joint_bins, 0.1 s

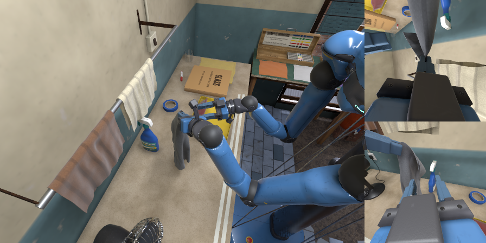R joints -11 -4 140 6 -57 -13, 541 -102 1200, 94 28 -19, 31 -94 14, 51. L joints -10 28 122 33 -90 148, 604 -2 1259, 61 -66 -43, 78 58 22, 4. Torso joints 742. Base. Camera 456 525 1845, 18 -64 -75, -97 -25 -1

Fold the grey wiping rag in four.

119 130 126 109 129 136 129 128 128 128 128 128 128 16 128 128 128 128
